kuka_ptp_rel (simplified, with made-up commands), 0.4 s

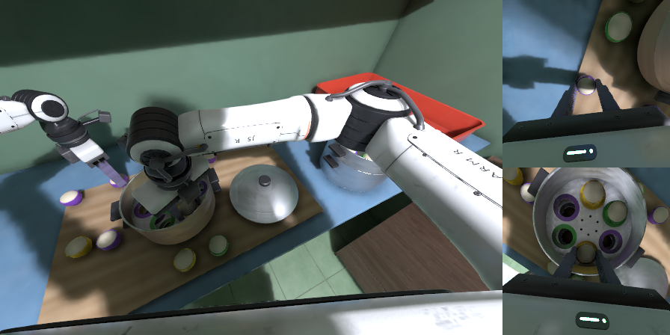R joints 89 -5 -89 96 -100 83 -129, 356 145 94, 13 16 -98, 77 -64 0, 46. L joints 98 59 -111 81 96 -77 -20, 506 416 40, 0 0 -100, -64 -77 0, 47. Torso joints 384. Base. Head -4 50. Camera 147 -5 488, 64 -4 -77, -7 -100 0

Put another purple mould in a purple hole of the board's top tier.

R: PTP_REL {A1 0.19, A2 0.01, A3 0.19, A4 0.03, A5 0.20, A6 0.16, A7 0.00}
R: GRIP(61.5)
L: PTP_REL {A1 0.25, A2 0.28, A3 0.09, A4 0.39, A5 -0.06, A6 -0.28, A7 0.13}
L: GRIP(40.6)
